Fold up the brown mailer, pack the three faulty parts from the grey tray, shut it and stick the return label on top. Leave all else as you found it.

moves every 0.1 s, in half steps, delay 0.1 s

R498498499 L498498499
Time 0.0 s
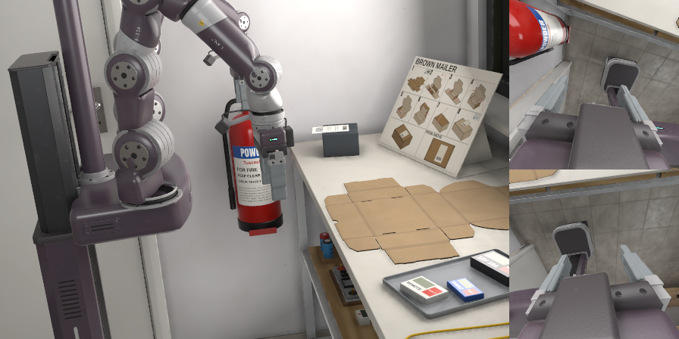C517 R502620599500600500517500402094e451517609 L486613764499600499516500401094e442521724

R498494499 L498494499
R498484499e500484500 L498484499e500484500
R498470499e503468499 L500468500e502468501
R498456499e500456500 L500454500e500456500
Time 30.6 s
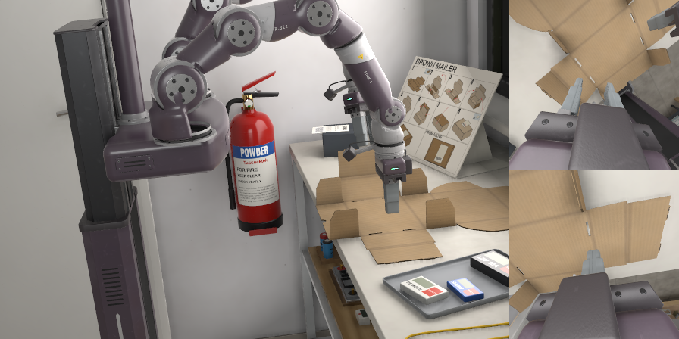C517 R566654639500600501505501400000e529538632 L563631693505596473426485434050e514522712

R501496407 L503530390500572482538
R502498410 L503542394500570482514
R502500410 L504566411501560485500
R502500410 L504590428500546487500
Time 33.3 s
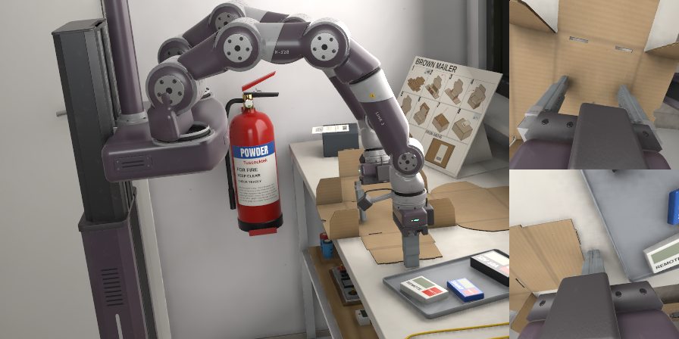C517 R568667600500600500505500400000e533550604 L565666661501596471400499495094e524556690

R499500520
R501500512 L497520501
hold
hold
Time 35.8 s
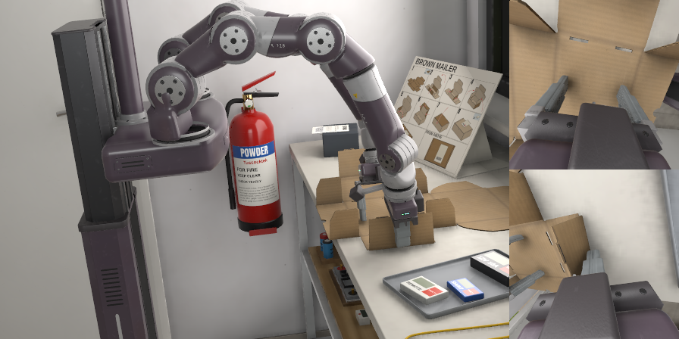C517 R567665619506596528505528404000e531548606 L565666661501596470400499495094e524556691

R499510515
R499498515
R498488513
R499476515504500502500
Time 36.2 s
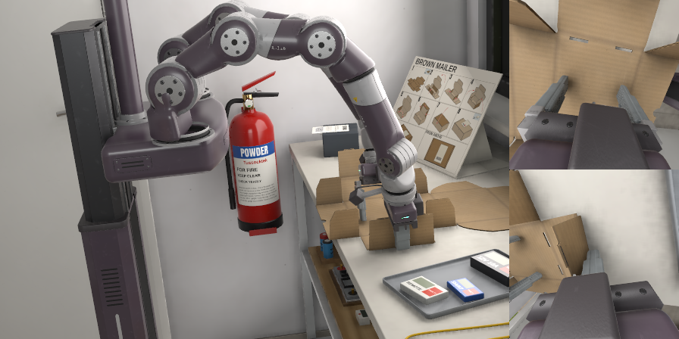C517 R567666619506596527505527404000e532549607 L565666661501596471400499495094e524556691

R498470517506500501500
R498466521509500500500
R498464526510500498500
R498464535514500498500
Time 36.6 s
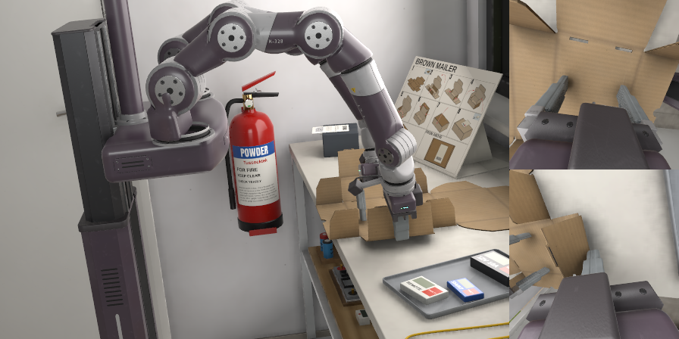C517 R567660621507595530505529405000e530544607 L565666661501596471400499495094e524556691

R497468543516500499500
R497476547514500498500
R497482552512500499500
R498490555
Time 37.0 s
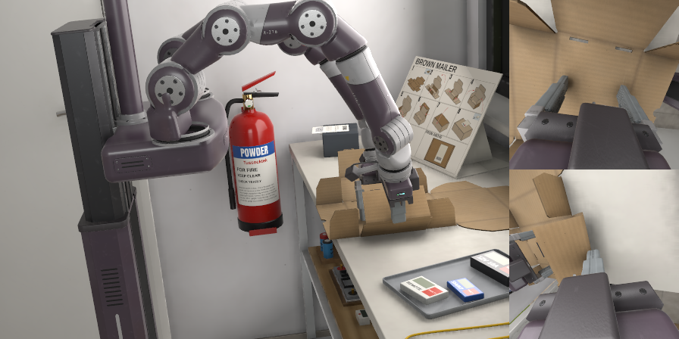C517 R566652627508592538505538407000e528539609 L565666661501596471400499495094e524556691

R498498555
R498508546502500501500
R498518530
R501530489497500501500
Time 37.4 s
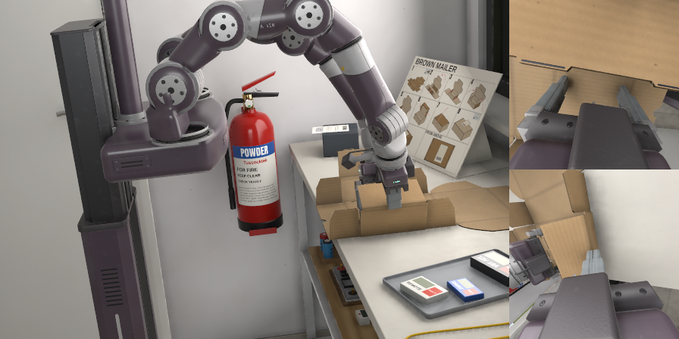C517 R566648636509591541505541409001e527536613 L565666661501596471400500495094e525556691

R502540450490500502500
R502542423478500505500
R502528419468498506500
R501474436474494503500
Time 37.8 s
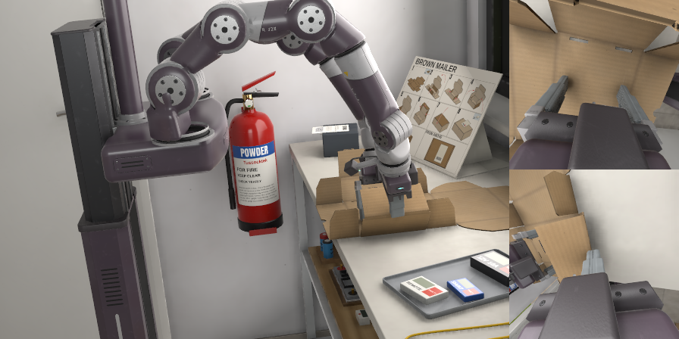C517 R567652627507593535505535406000e528538609 L565666661501596471400499495094e524556691

R498424459485486499500
R488414483490466497500
R480428504489446495500
R472442520489438495500
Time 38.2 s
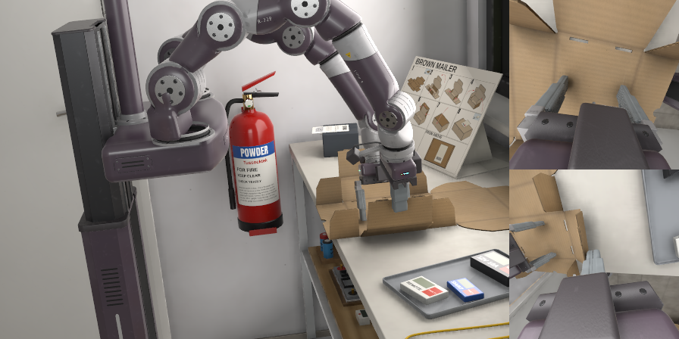C517 R566642618504597524517523404000e525529608 L565666661501596470400499495094e524556691

R464450531489436495500
R460462540489434495500
R456472543489434495515
R453486546489436495500
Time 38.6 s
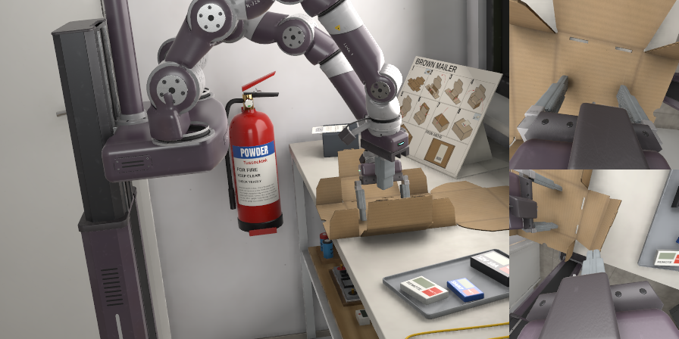C517 R559631623499599517559514421000e518518614 L565666661501595470400499495094e524556691

R450498547489436495539
R451510545489436495500
R452520543491436496523
R457530541491436496500
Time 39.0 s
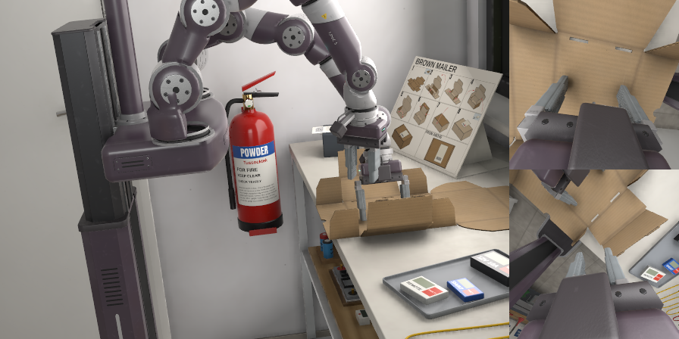C517 R548630633498600508589506456039e513514623 L565666661501595470400499495094e524556691

R462542537491438496532
R472562526493450496500
R484574514495466497500
R495554506496482498500
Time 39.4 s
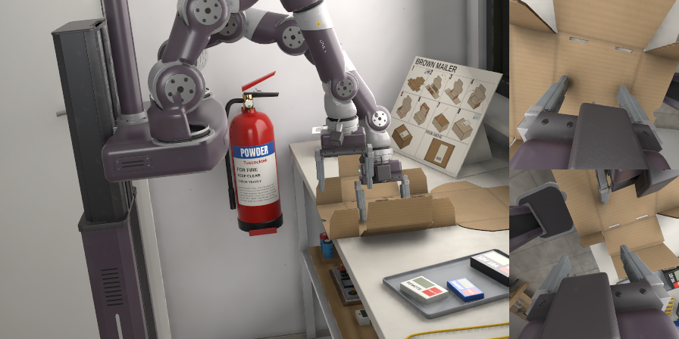C517 R540639640499600501600501497094e514518631 L565666661501595470400499495094e524556691

hold
R500502500
hold
hold
